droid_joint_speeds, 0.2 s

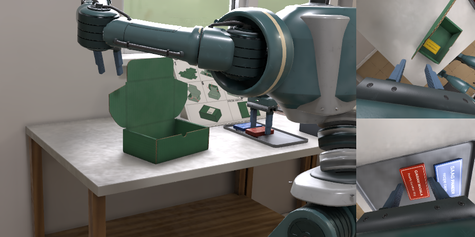R joints 72 66 -91 91 82 -73 -54, 453 -396 23, 0 0 -100, 98 -18 0, 66. L joints 98 37 -85 74 102 -86 -28, 574 177 264, 11 -28 -95, -92 -40 1, 50. Torso joints 330. Base. Camera -579 1004 465, 70 -67 -23, -69 -73 3

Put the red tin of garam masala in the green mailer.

[0.00, 0.00, 0.00, 0.00, 0.00, -0.01, 0.00, 0.43, 0.00, 0.00, 0.00, 0.00, 0.00, 0.00, 0.00, 0.55, 0.000, 0.000, 0.000, 0.00]
